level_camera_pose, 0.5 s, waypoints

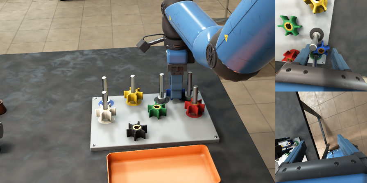R 355 400 902, -18 94 29, 98 20 -5, 94. L 89 530 899, 0 100 0, 3 0 100, 62. Camera 571, -1 52 86, 100 3 0
R589600475482594529598520495094 L522633475500600500503500600062

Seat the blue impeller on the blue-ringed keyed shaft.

L522637475500600500503500600022
